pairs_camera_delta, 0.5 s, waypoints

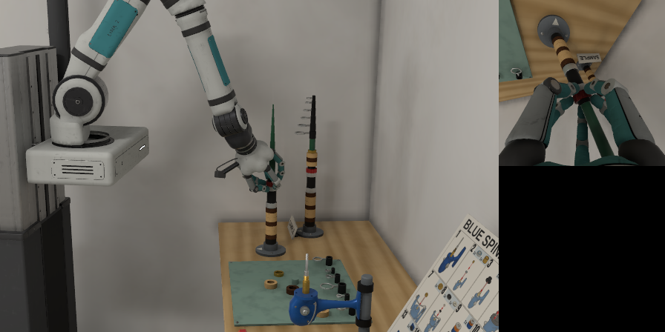R 54 42 1794, 40 61 68, 48 -77 41, 30, tips 0 -20 146, 19 -6 146, 15 17 146, -14 22 148, -22 -7 146. Camera 681, 1 -97 -25

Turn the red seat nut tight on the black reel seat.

position x=+6 y=+1 z=+0 rotation rx=+0.6 ry=-32.2 rz=-8.5 grip=+12 thumb thumb_x=+0 thumb_y=-9 thumb_z=+0 index index_x=+8 index_y=-3 index_z=+0 middle middle_x=+3 middle_y=+6 middle_z=+0 ring ring_x=-2 ring_y=+1 ring_z=-2 little little_x=-5 little_y=-3 little_z=+0
